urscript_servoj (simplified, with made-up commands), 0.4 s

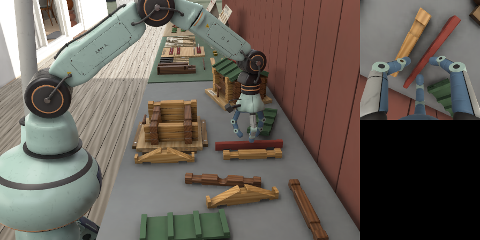R joints 10 42 78 -5 52 -75, 562 -125 61, -3 -9 -100, 38 92 -9, 45, tips 0 -31 147, 26 15 147, -26 15 146. Torso joints 264. Base. Camera -27 -947 604, 34 83 -43, 92 -40 -5
servoj([0.1735, 0.7358, 1.3624, -0.0837, 0.9143, -1.3040])
rq_move(174)
set_thumb([0.000, -0.031, 0.147])
set_index([0.026, 0.015, 0.147])
set_middle([-0.026, 0.015, 0.146])
set_torso([0.264])
set_base([0.000, 0.000, 0.0000])

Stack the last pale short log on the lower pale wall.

servoj([0.2823, 0.7214, 1.3969, 0.0582, 0.8821, -1.4707])
rq_move(163)
set_thumb([0.000, -0.033, 0.147])
set_index([0.030, 0.016, 0.147])
set_middle([-0.029, 0.016, 0.146])
set_base([0.000, 0.000, -0.0001])
